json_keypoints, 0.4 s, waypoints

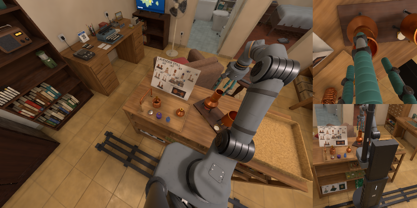R 648 -14 1080, 1 0 -100, 0 -100 0, 70. Base. Camera 3 198 1660, 48 23 -85, 43 -90 0
{"arm": {"points": [646.8, -14.8, 1200.1, 648.0, 30.7, 1080.2, 647.9, -59.5, 1079.9]}, "base": [0.0, 0.0, 0.000]}

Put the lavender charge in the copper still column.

{"arm": {"points": [597.5, 60.8, 1200.9, 598.0, 103.4, 1081.0, 598.0, 18.5, 1080.9]}, "base": [0.0, 0.1, 0.000]}
